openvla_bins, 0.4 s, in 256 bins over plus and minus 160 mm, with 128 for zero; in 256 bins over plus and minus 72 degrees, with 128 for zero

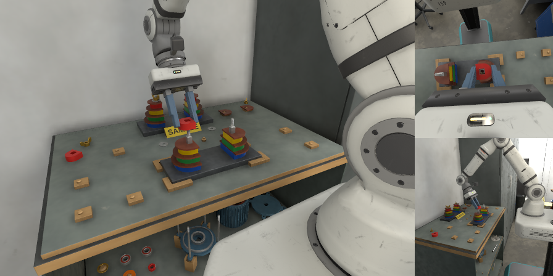R -51 -40 569, 24 97 0, -90 22 -38, 34. Base. Camera 372, -1 -89 -46

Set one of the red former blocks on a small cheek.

129 145 136 128 128 128 56 128 128 128
